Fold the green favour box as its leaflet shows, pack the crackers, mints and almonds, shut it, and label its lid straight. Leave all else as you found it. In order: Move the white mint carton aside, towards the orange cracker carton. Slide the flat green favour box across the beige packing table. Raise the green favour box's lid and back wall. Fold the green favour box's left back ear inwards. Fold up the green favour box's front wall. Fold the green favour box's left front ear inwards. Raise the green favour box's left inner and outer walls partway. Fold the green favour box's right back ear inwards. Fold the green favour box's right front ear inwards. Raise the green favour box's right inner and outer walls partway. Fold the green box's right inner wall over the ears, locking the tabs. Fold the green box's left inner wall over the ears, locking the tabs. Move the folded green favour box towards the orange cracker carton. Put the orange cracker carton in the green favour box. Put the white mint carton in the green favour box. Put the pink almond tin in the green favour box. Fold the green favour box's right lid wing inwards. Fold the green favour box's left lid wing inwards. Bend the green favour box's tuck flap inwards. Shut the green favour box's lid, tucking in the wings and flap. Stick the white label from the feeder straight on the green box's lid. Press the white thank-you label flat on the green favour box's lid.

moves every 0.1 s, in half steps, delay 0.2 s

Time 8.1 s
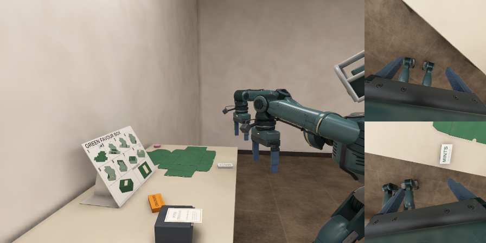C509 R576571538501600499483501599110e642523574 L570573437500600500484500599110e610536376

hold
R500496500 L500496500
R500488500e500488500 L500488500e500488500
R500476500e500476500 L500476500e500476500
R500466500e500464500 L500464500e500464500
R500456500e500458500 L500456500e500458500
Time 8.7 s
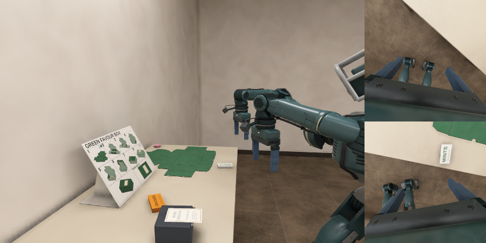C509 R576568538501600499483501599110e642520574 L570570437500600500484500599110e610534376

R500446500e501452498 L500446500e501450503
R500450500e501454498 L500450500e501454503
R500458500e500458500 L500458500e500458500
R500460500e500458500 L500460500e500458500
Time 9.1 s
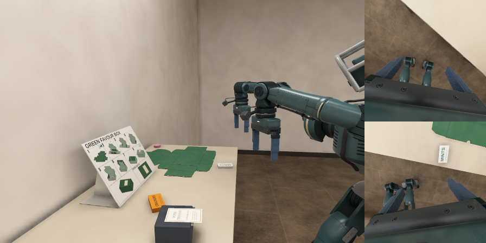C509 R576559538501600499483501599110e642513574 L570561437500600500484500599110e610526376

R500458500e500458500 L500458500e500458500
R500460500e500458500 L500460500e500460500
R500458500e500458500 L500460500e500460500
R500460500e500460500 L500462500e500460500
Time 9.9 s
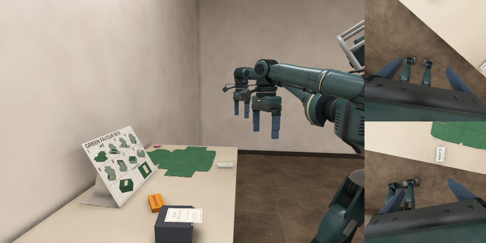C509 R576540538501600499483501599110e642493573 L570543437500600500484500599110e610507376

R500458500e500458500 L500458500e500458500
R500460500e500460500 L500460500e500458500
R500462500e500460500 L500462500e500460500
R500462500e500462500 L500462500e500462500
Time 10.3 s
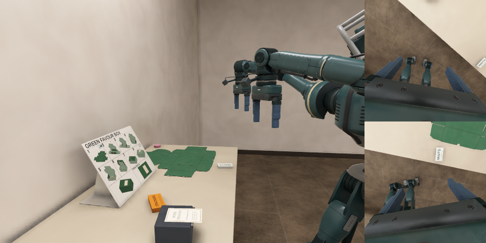C509 R576532538501600499483501599110e642485573 L570534437500600500484500599110e610498376

R500464500e499464502 L500466500e498464499
R500476500e498470503 L500476500e498470496
R500490500e499482502
hold
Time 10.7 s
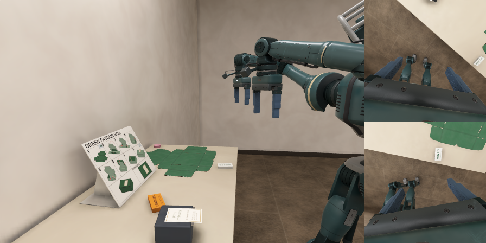C509 R576525538501600499483501599110e642479574 L570528437500600500484500599110e610492376

L500500500
hold
hold
hold
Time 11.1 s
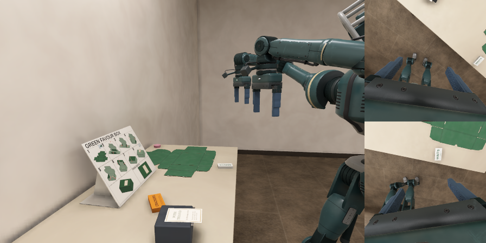C509 R576525538501600499483501599110e642477574 L570527437500600500484500599110e610490376

hold
L500502504504498500500
L501504513510494499500
L502506520517490496500
L501506529522486495500
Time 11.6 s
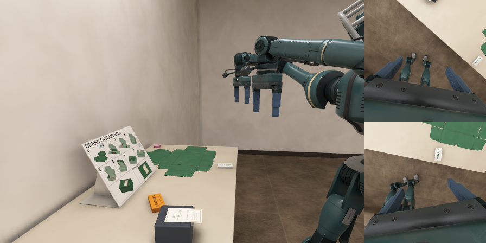C509 R576525538501600499483501599110e642476574 L570527438500600503482497598110e609491375

L502508534528482494500e500516486
L505506541533478493500e501520479
L504502545539474491500e501526477
L504496553545470486500e502532475
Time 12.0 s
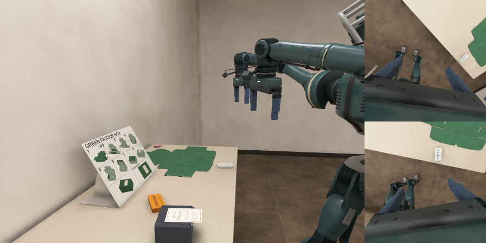C509 R576525538501600499483501599110e642476574 L570529445503597522469480593110e609494372

L503488554550466482500e503536473
L501476555554462475500e504542472
L498466551557456470500e504544472
L494454546560454462500e510546469
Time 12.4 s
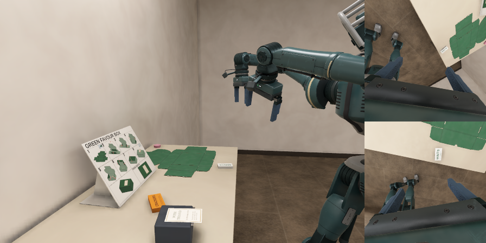C509 R576525538501600499483501599110e642476574 L571526457505583555444457571110e610502367

L488444537564452455500e512550467
L479432525567450450500e515552465
L473422509570450442500e518548464
L464424489571452436500
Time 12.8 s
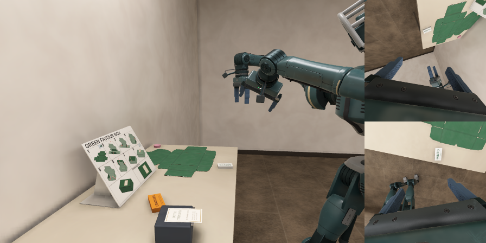C509 R576524538500600499483501599110e642476574 L569514465501548587413458524110e612512360

L451416469577452431500
L444420446581454426500
L436428421583458422500
L430440398585460422500
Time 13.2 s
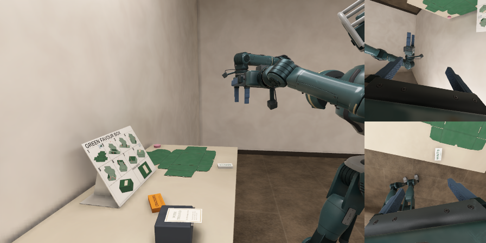C509 R576525538501600499483501599110e642477574 L560498459480501598402506480110e618523352

L427456380588462421500
L431474363592466423500
L434494347594466427500
L442516338593468431500e552548471
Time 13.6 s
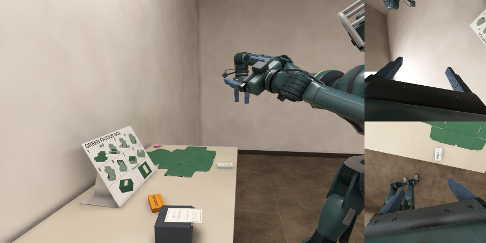C509 R576525538501600499483501599110e642477574 L545488435444466576433572482110e626533344

L451536331596468435500e552538471
L466554329596466442500e552534474
L482572334594464449500e554530475
L497584337592462452500e553524477
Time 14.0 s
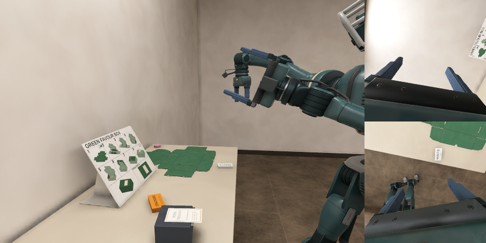C509 R576525538501600499483501599110e642477574 L534495400413463533473591531110e637541338

L512592347588460459500e552520478
L530598360582458464500e549514479
L544600371576456470500e548510481
L555598383571454474500e548508481
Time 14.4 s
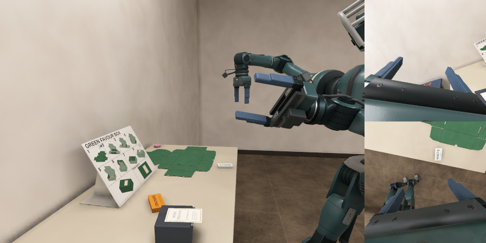C509 R576525538501600499483501599110e642476574 L536514368401487489483562577110e649545333

L563592398563454479500e540504485
L569586411557454482500e539502487
L573578423548454483500e533500490
L575570434542456486500e533498490
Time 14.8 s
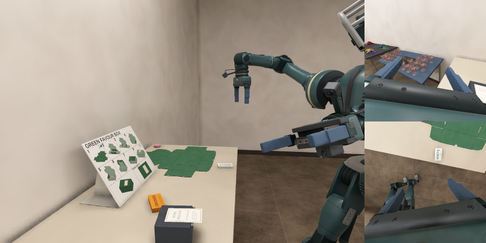C509 R576525538501600499483501599110e642477574 L547532348409513461466529589110e656546330

L575560446535458489500e528496489
L569552454530462490500e524496492
L563542464524466492500e520498494
L556534472519470493500e518496495
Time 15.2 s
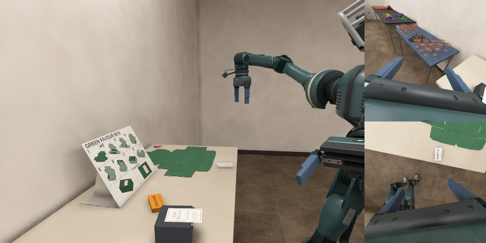C509 R576525538501600499483501599110e642477574 L565547333429537441438506579110e665545327

L550526477516474494500
L540522483512480496500
L529516488508486495500
L519508493504490498500
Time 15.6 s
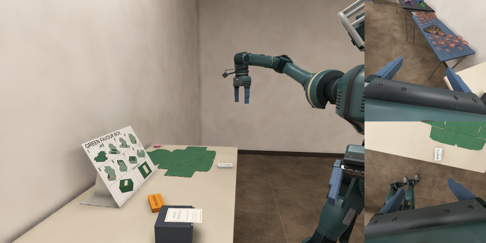C509 R576524538501600499483501599110e642476574 L574553328441547434426501567110e668545326

L509502496
L503502499
hold
hold
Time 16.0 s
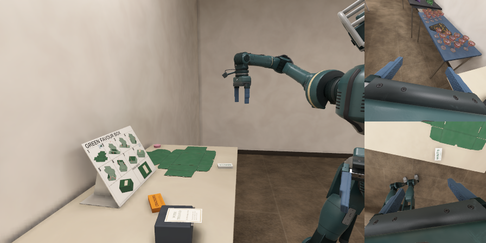C509 R576525538501600499483501599110e642476574 L578554327446550432422500563110e670545326

hold
R500502500
R498508506502502501500
R494520513502504501500
R489534524502508504500
R487552532504512505500
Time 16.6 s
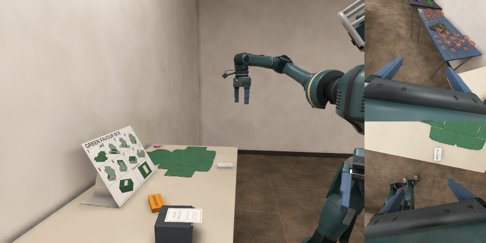C509 R576526539500600500485500599110e642477574 L578555327446550432422500563110e670545326

R487566539505514508500e505550522
R486582541506514509500e503564525
R488596542506514509500e506568525
R488608537505514510500e507574523
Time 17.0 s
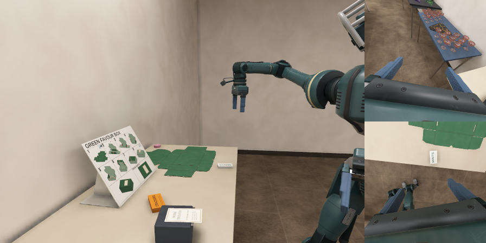C509 R573540547496600504494496600110e643487579 L578555327446550433422500563110e670545326

R490618527506512513500e506586520 L500500500
R490626512505510515500e506592516
R491624499505508518500e508594510
R487608491508506521500e508588503
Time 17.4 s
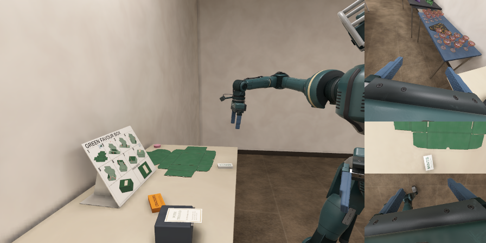C509 R571561553489599508504492600110e644499582 L578554327445550432422500563110e670545326

R482590484510502525500e504584498
R477576473511498528500e500576493
R474566462510494530500e499578487
R471550446507492530500e495570485
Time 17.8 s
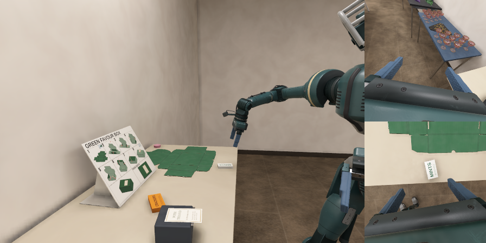C509 R568586551472595515509487599110e645522583 L578555327446550432422500563110e670545326

R473542431503490533500e494570480
R471530415499488535500e492568476
R472520402496486536500e489566472
R476506397494484536500e488558471
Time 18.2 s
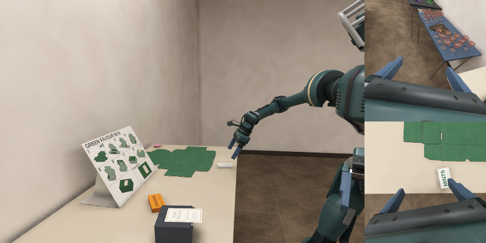C509 R562595537450585515505485599110e644538578 L578554327446550432422500563110e670545326

R481494393492482535500e488554471
R485486393490482534500e486548470
R488478395488484530500e486544470
R496474402487484527500e488538471
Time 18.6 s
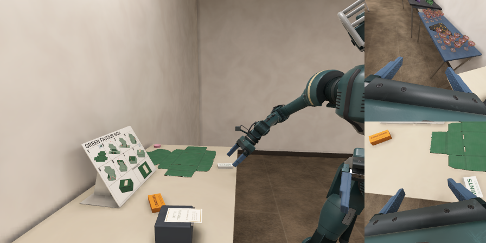C509 R557595515429570504497491600110e641550572 L578554327446550432422500563110e670545326

R500472415488486526500e490530475
R501472427489488521500e491524477
R503474440491490518500e492518483
R505482456492492512500e494514487
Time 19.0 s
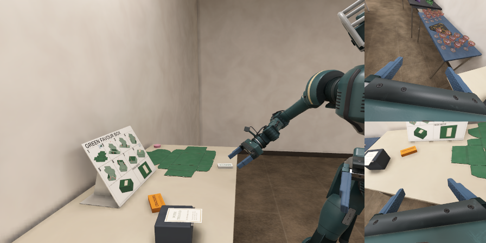C509 R556590498418557493489497599110e639556567 L578554327446550432422500563110e670545326

R504488472496494507500e495508492
R501494487
hold
hold
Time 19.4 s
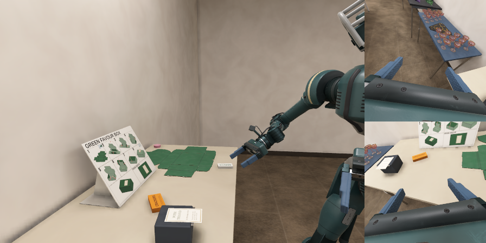C509 R557587490415550486484500599110e637559564 L578554327446550432422500563110e670545326

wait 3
B500498499
B501495498
R499500502499500502500 B501492496
R499500502 B502489494
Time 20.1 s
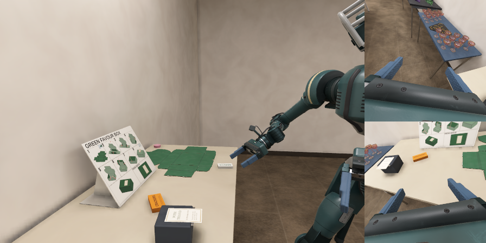C509 R557587490415550486484500599110e637559565 L578554328445550433422500563110e669545327

B502486492
B503483491
B503480489
B504478488
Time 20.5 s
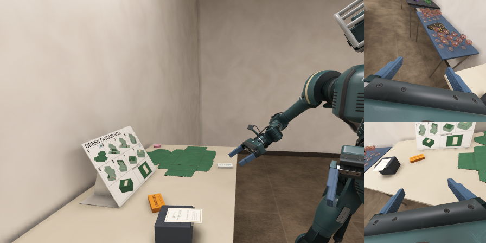C509 R556587496414550488486500599110e638559569 L574554333444550433423500564110e666545330

B504475487
B505473485
B505470484
B505468483
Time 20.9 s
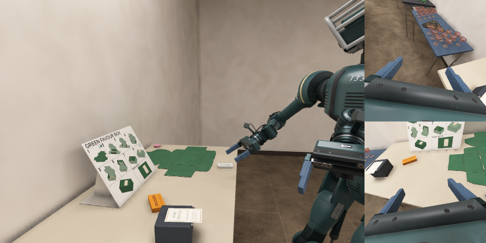C509 R554587511414550491490500599110e639559583 L566555348442550436426500567110e657545343

B505466482
B506465481
B506463480
B506461479
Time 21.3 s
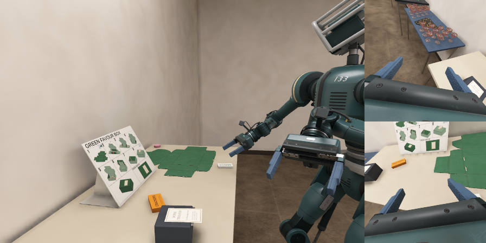C509 R553587531413550495495500600110e642559599 L557554367439550439429500571110e646545358

B506461479
B506460479
B506460478
B506459478
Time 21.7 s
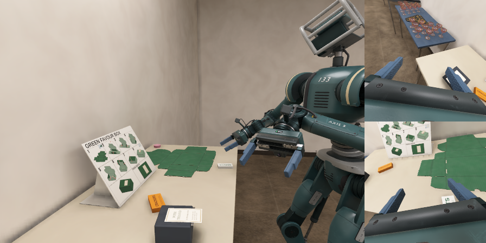C509 R553587555413550501501500600110e646559617 L546554391435550443434500575110e636545377

B506459478
B507459478
B507460478
B506460479
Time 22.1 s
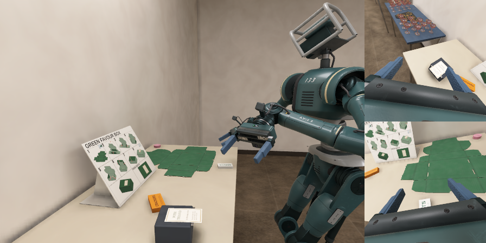C509 R555587580413550506507500600110e651559636 L538554417431550447439500579110e625545397

B506461479
B506462480
B506464480
B505466482
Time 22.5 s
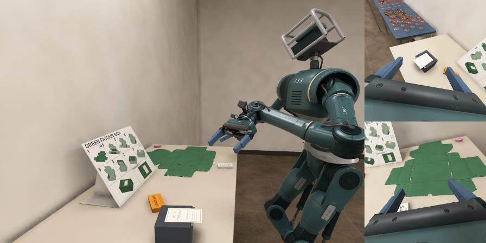C509 R557587601414550511513500599110e656559649 L531554439429550451443500582110e619545412

B505468483
B505469484
B505471484
B504474486
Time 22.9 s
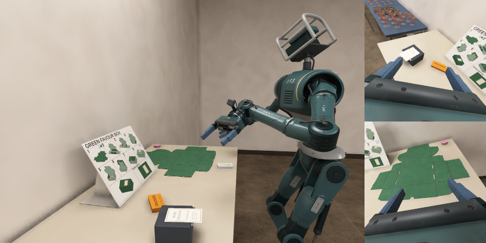C509 R561587622415550516518500598110e662559665 L526554462426550455448500585110e612545429

B503477487
B503479489
B503481490
B503484492
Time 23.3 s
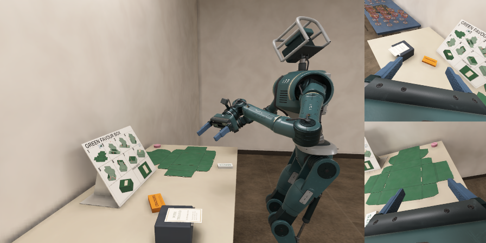C509 R565587639416550520523500597110e669559679 L523554481424550458452500588110e607545446

B502488493
B502491495
B501494497
hold
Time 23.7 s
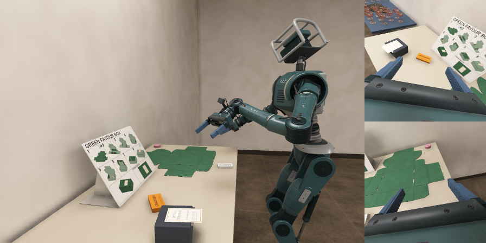C509 R567587648416550521525500597110e671559683 L521554490423550460454500589110e605545452

hold
hold
hold
hold
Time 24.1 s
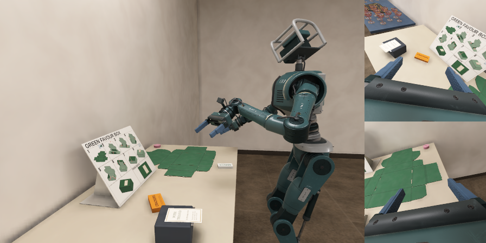C509 R568587650416550522525500597110e672559685 L521554492423550460454500589110e605545454

L516522534502506489497
L531546567505514477494
L540558587507518471500
L540558590507518471496
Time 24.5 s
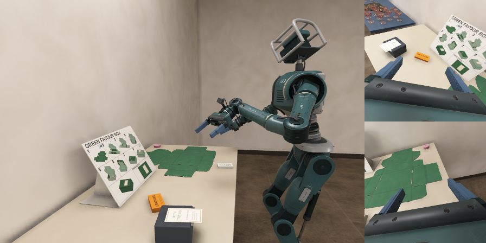C509 R568587649416550522525500597110e672559685 L522556495424552462456501590109e604546455

L544558592507518471500
L543558589505518470497e478532550
L545560590506518468500e479532551
L543558589507518471497e482532555
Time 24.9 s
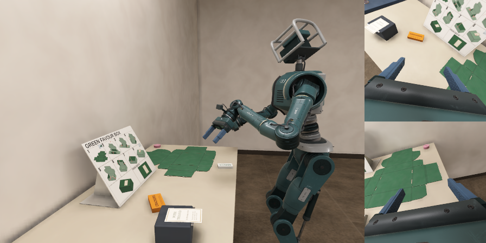C509 R568587650416550522525500597110e672559685 L532570516433571475470505595097e599556466

L545558590507518471500e485534557
L545558590508518469496e488532559
L546556588508516469500
L546556588507518471497
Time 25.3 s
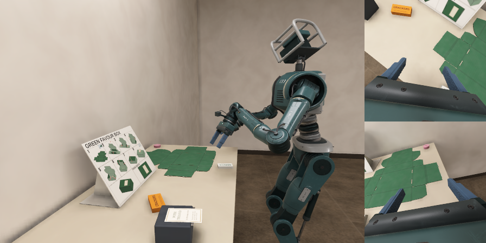C509 R568587650416550522525500597110e672559685 L540580532446583485482506598094e596561475

L546556588505518470500
L546556588506518468497
L545554586507518471500
L540548575506516475500
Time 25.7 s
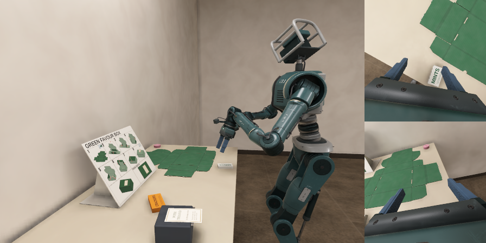C509 R568587650416550522525500597110e672559685 L551594553467594495498504600084e595569492

L527530548505510484500
hold
L500500500
hold
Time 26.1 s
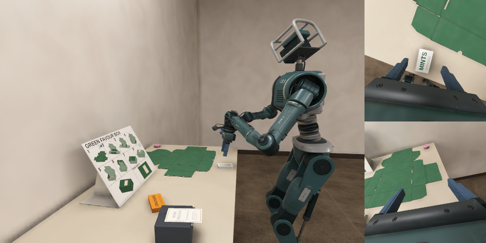C509 R568587650416550522525500597110e672559685 L558602566481598501508500600084e596572499

hold
hold
L499532497500498500496
L500564496
L500572496500500500496
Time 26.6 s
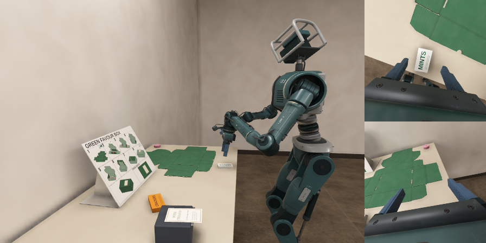C509 R568587650416550522525500597110e672559685 L558602566481598502507500600084e596572499

L501564498500500500496e514506490
L501552498500500500496
L501542498500500500496
L500524500500500500496
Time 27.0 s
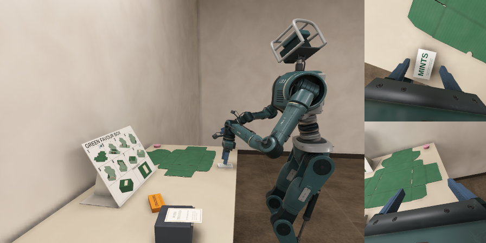C509 R568587650416550522525500597110e672559685 L558616565481598501507500600074e600574497

L499508502
hold
L500500500500500500496
hold
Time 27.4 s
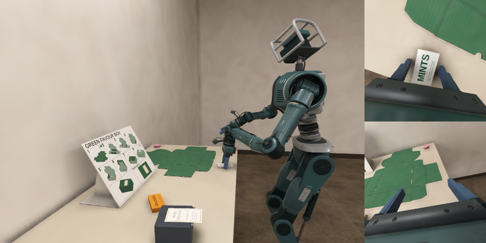C509 R568587650416550522525500597110e672559685 L558621565481598501507500600070e601575497

L500500500500500500496
hold
L500500500500500500496
hold
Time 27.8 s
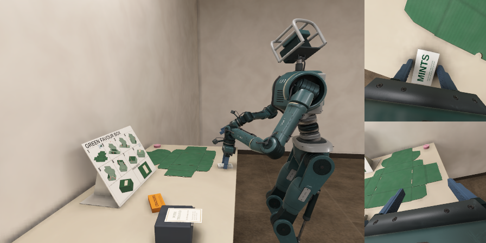C509 R568587650416550522525500597110e672559685 L558621565481598501507500600062e601575497

L500500500500500500496
hold
L500500500500500500496
hold
